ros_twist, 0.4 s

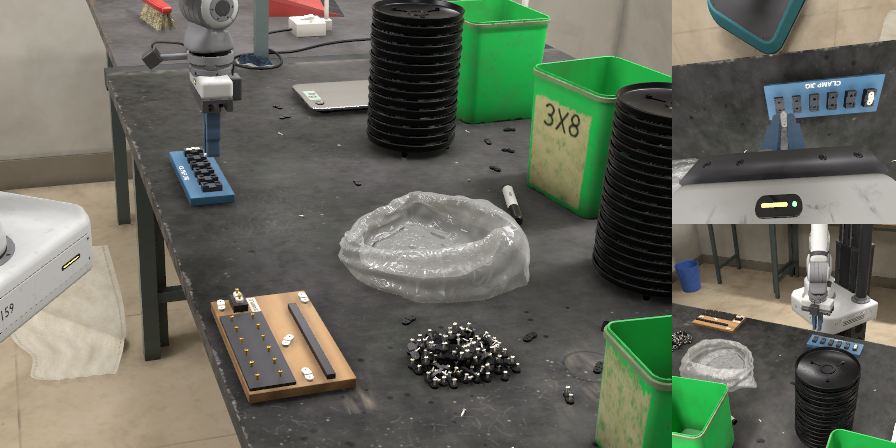R 301 328 844, 0 -1 -100, -57 82 -1, 8. Camera 919 -1003 1385, -27 87 -42, 95 31 3

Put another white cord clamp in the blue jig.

twist: {linear: {x: -0.124, y: 0.157, z: -0.037}, angular: {x: 0.00, y: 0.00, z: 0.02}}
gripper: {position: 0.000}
